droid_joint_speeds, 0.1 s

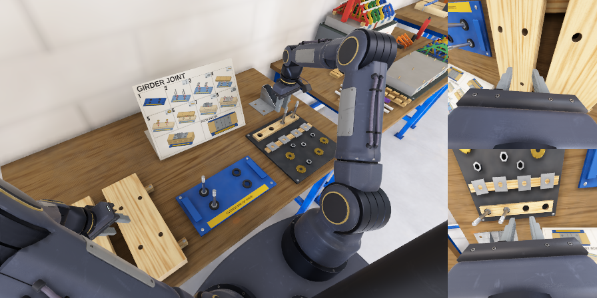R joints 21 38 -10 72 -12 62 -24, 509 -470 138, 0 1 -100, -1 100 1, 30. L joints 6 29 -19 110 26 40 136, 429 252 97, 11 -42 -90, 5 91 -42, 42. Torso joints 582. Base. Camera 43 192 760, 51 -41 -76, -59 -80 3

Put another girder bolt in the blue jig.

[0.31, 0.30, 0.04, -0.61, 0.09, 0.23, -0.32, 0.73, 0.00, 0.00, 0.00, 0.00, 0.00, 0.00, 0.00, 0.62, 0.000, 0.000, 0.000, 0.00]
